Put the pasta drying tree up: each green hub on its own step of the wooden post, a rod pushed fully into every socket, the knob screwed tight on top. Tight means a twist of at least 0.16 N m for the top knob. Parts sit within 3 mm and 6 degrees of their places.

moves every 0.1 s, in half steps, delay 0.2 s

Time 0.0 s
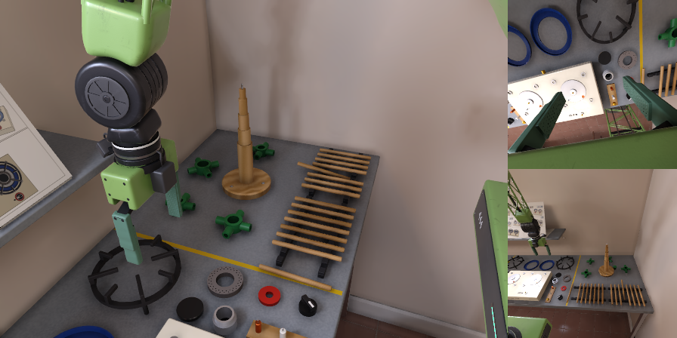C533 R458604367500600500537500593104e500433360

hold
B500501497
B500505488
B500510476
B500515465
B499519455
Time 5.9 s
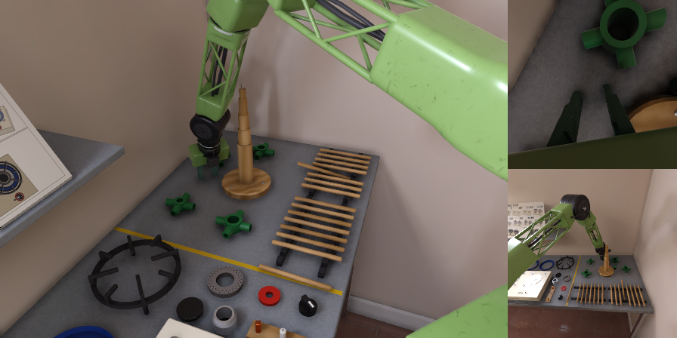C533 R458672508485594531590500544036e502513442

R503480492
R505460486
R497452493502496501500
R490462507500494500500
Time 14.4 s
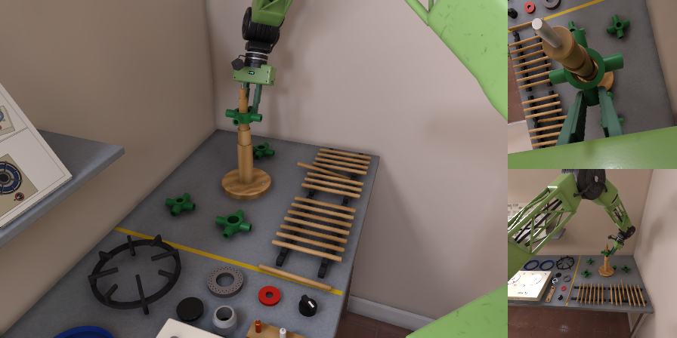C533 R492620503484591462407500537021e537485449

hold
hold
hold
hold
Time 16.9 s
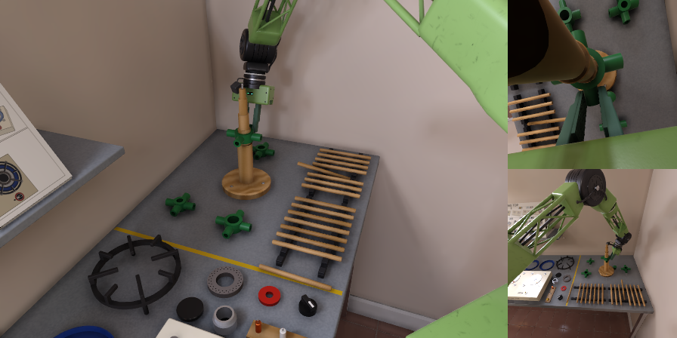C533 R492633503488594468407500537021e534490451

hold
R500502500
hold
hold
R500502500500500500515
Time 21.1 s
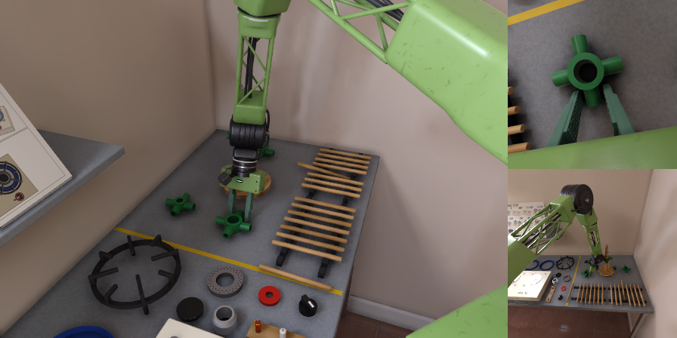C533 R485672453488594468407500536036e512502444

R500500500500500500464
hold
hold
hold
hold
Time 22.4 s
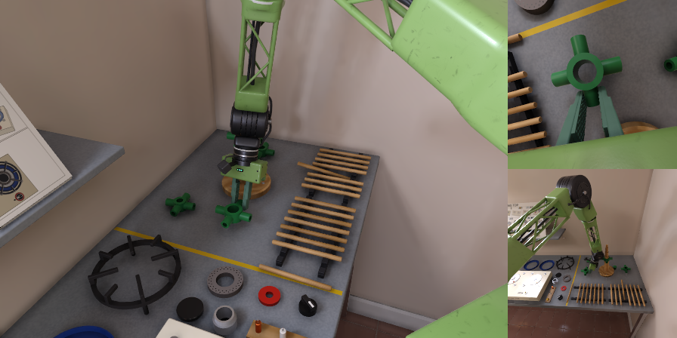C533 R486660453485594469411500545021e516491441

R518390516499530502500
R518386523497528500500
R515386528497524500500
R513388534497522500500
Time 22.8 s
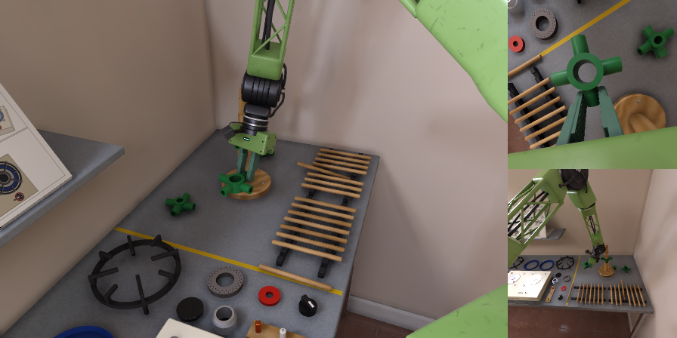C533 R490636457478594473423500564021e527471435

R512388538498522503500
R512390545498524503500
R511394550498528503500
R510402559498532503500
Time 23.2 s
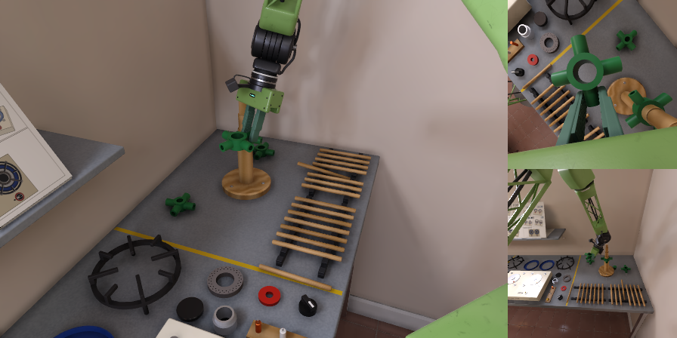C533 R493611466472593476436500577021e539454427

R510408566498536503500
R511424574498544503500
R510444579499552502500
R510466576500552503500
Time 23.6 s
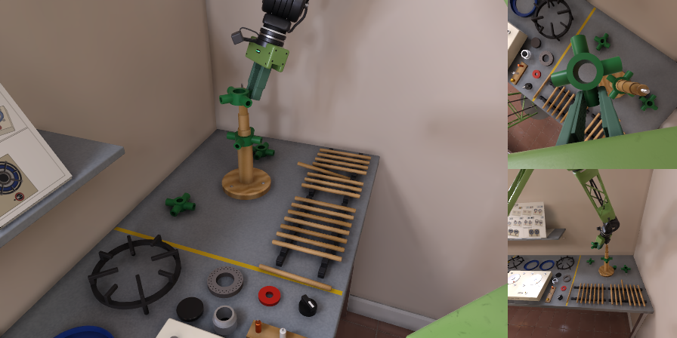C533 R495591480464592484461501592021e549444422

R509486563500548503500
R506504543502536501500
R502518521502520501500
R503518507
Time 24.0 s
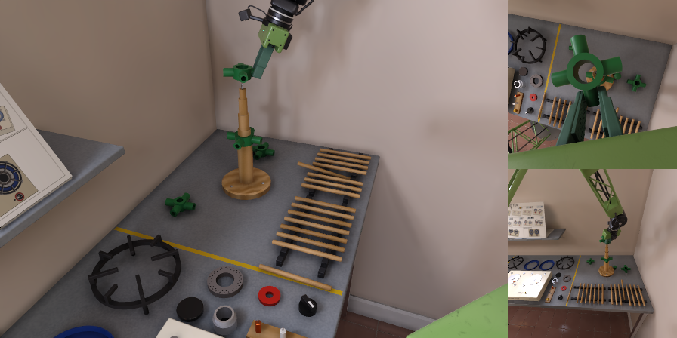C533 R497587494460591498495501600021e553444424

R502510501500502500500
R500502500
hold
hold
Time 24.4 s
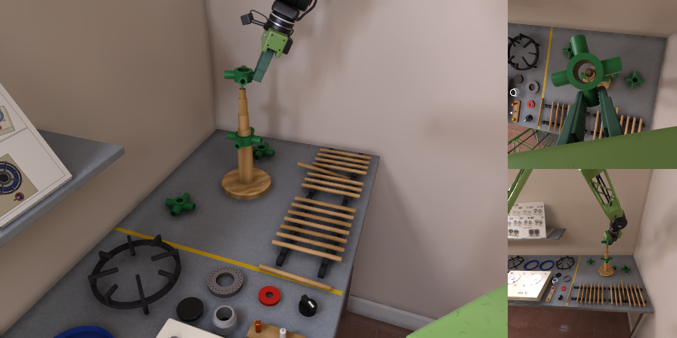C533 R497589495459591499499500600021e553445425

hold
R500520500
R497542500502498501500
R497558500
R500562500
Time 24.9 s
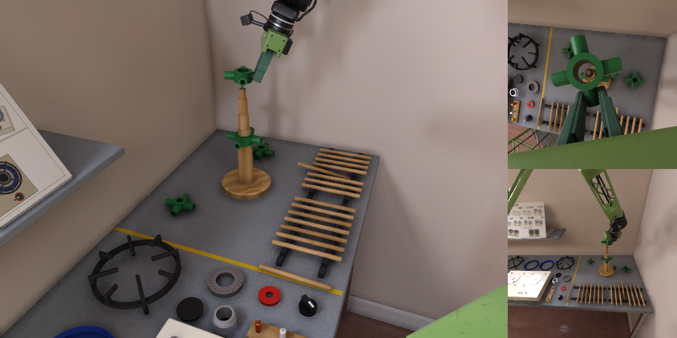C533 R497592495459591499499500600021e552448427

R501562498
R500558500
R500544500
R500530500
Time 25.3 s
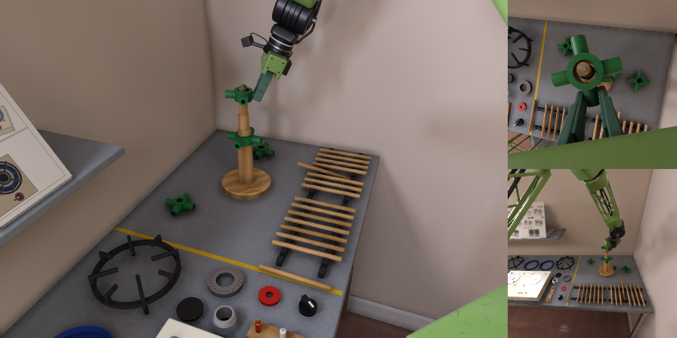C533 R497606495459591499498500600021e549456433

R500516500
hold
hold
hold
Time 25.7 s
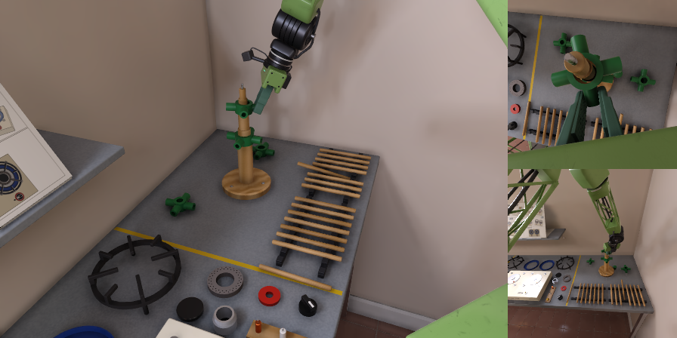C533 R497612495459591499498500600021e548459435

hold
hold
R500504500
R500510500
R500510500500502497500
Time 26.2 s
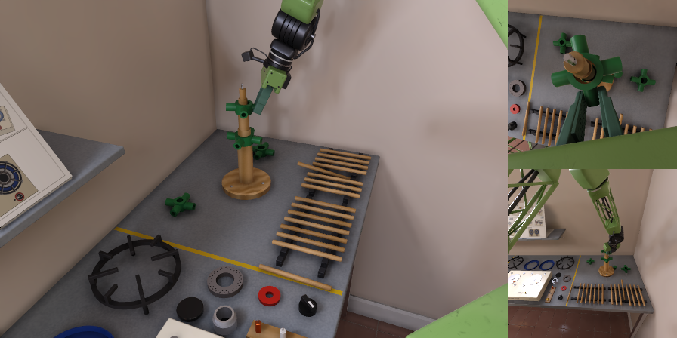C533 R497612495459591500498500600021e548459436

R500508500501502496500
R500510500500500493500
R500510500500500493500
R500508500500500493500
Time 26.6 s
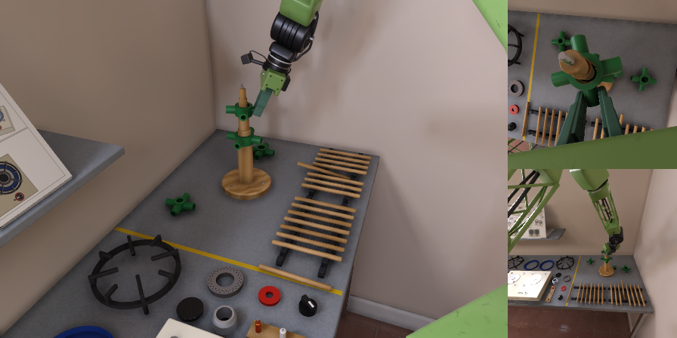C533 R497614495461592500499500600021e546460436

R500508500
R500510500500500497500
R500510500
R500510500
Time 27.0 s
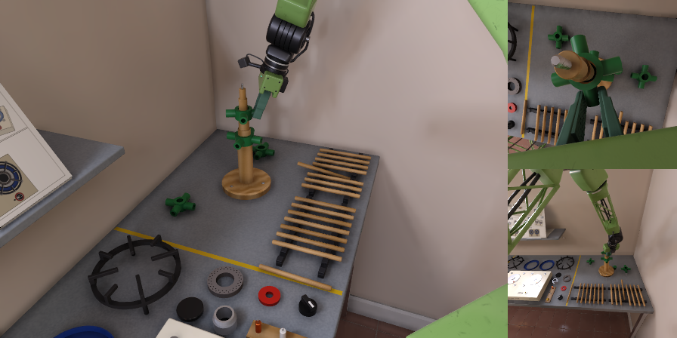C533 R497616495465594500499500600021e545461436

R500512500
R500512500
R500510500
R500510500
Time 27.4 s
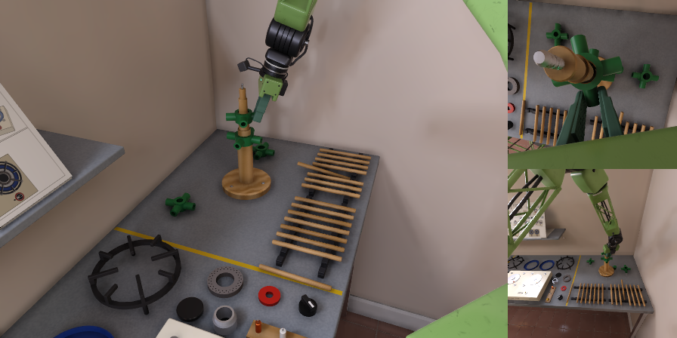C533 R497619495466594500499500600021e544463437

R500510500
R500510500
R500510500
R500512500
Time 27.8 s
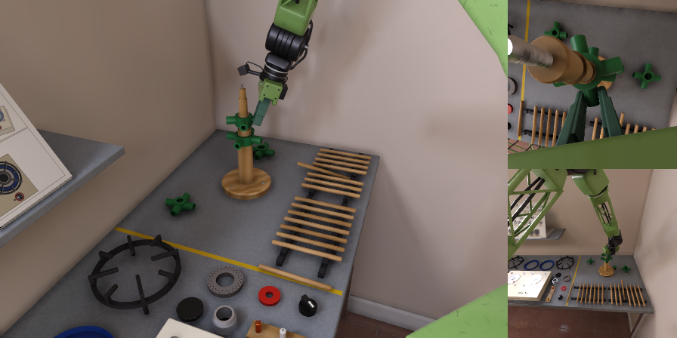C533 R497621495466594500499500600021e544465438

R500512500
R500508500
hold
hold
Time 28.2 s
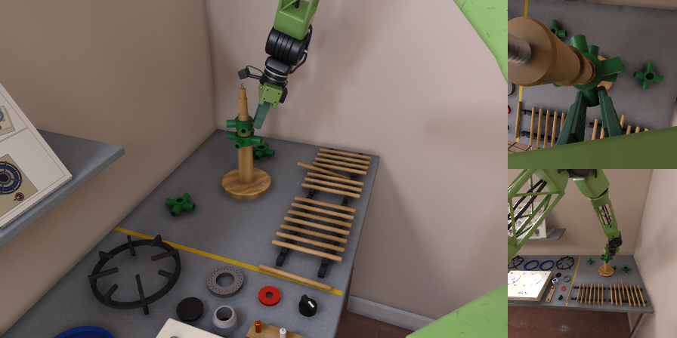C533 R497624495465594500499500600021e543466439

R500502500500500500515
hold
hold
hold
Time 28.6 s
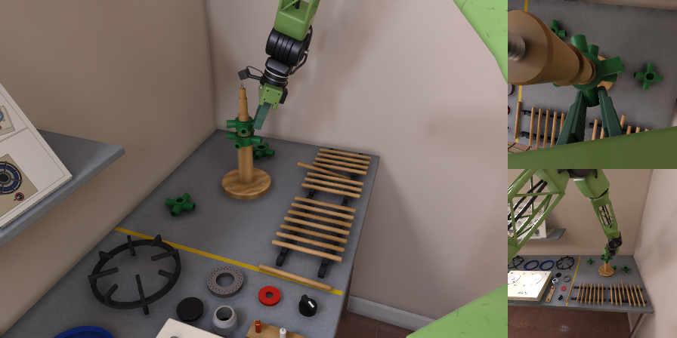C533 R497624495465594500499500600028e543466440

R500494500
R504476501
R509460501
R514458508500506500500
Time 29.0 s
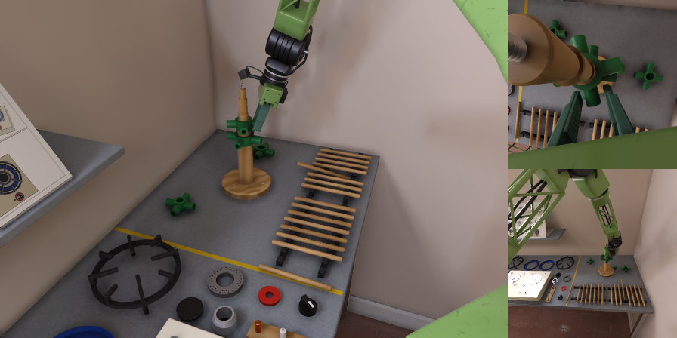C533 R497622495465594500499500600036e544465439

R521466522500514500500
R531484546500524500500
R540504568500528500500
R542540579500524500500
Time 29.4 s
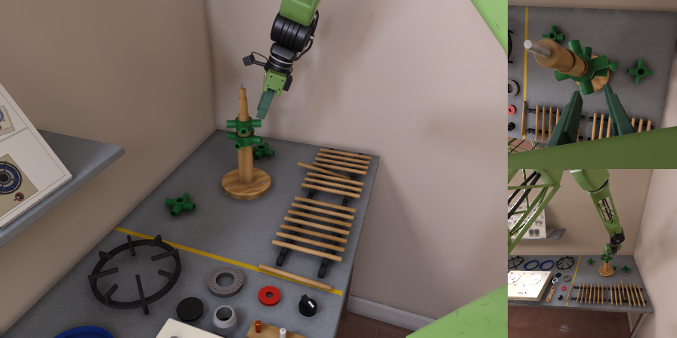C533 R502615501466594504510500600036e549460437

R536570580500520500500
R530588578500514500500
R524594573500512500500
R522598569501512498500
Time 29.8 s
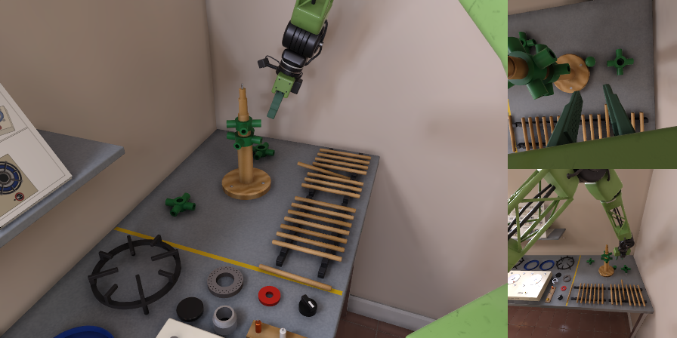C533 R510628518467594508525501597036e553474449

R517598566501514498500
R508594557502514501500
R502584546502514501500
R495564528
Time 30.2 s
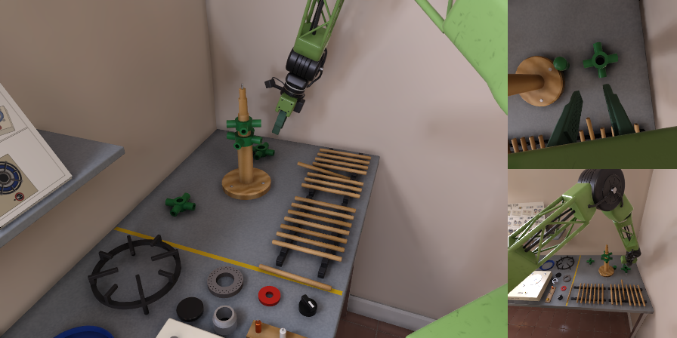C533 R513649533468594511534501594036e554496461

R490540510
R493518503
R497506500
hold
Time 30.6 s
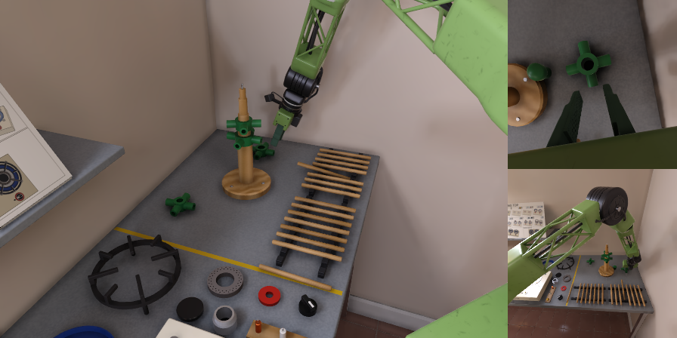C533 R512659536468594512538500593036e552505465

hold
hold
R494518501
R489538505
R484548508
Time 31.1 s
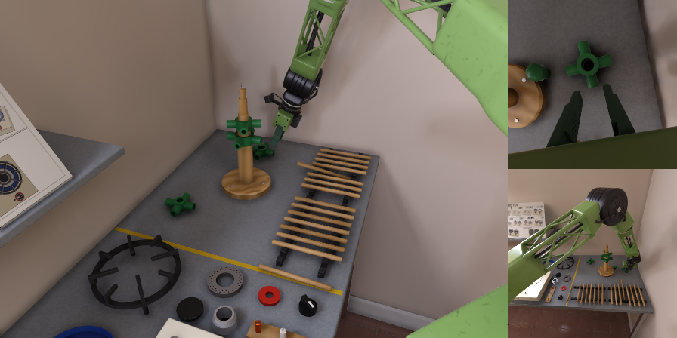C533 R512661536468594513538500593036e552507465

R484542508
R488536503
R490528503
R494516501
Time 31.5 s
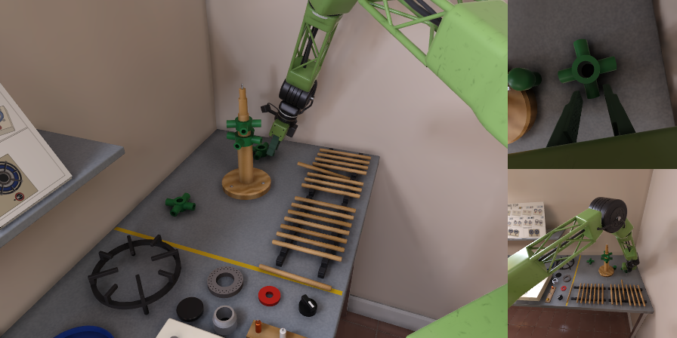C533 R509670538468594513538500593036e549516467

hold
hold
hold
R500498500500500500464
hold
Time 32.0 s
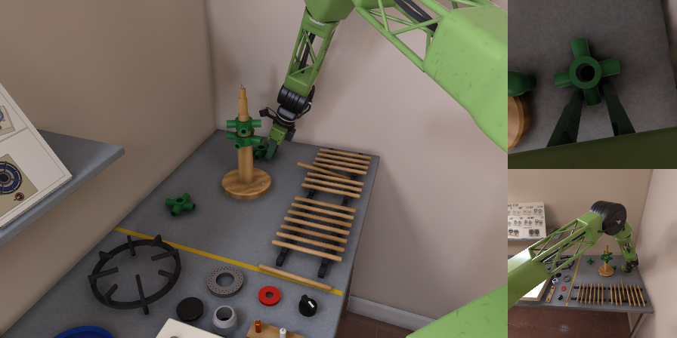C533 R508672538468594513538500593036e549518468

R500500500
hold
hold
hold
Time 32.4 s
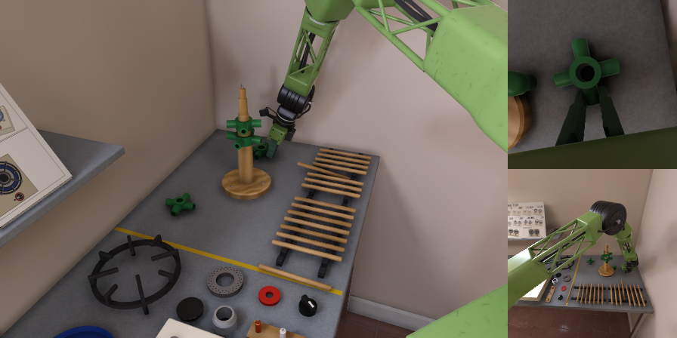C533 R508672538468594513538500593021e549517468

R500486500
R500458500
R497424493500496500500
R496398482500490500500
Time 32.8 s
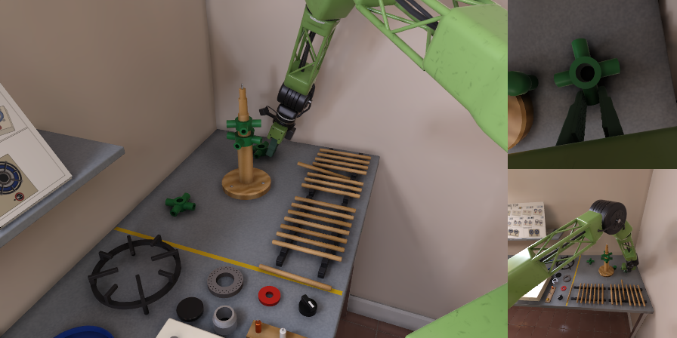C533 R508668538468594513538500593021e549514467

R489384470502482501500
R484384457500472503500
R484384454500468503500
R486380458499472504500
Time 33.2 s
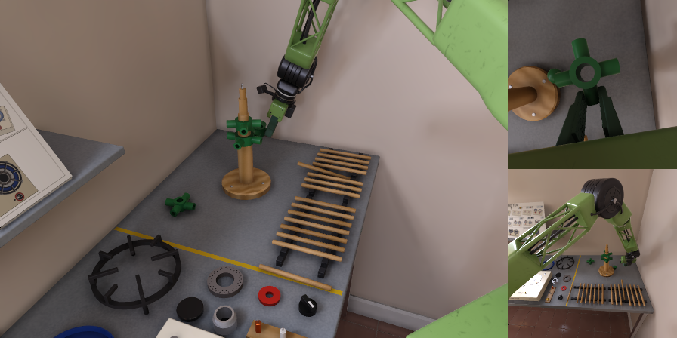C533 R506644532466593509525499597021e550493459

R488376462499478504500
R490376469499482504500
R490376469499482504500
R490376463498480503500
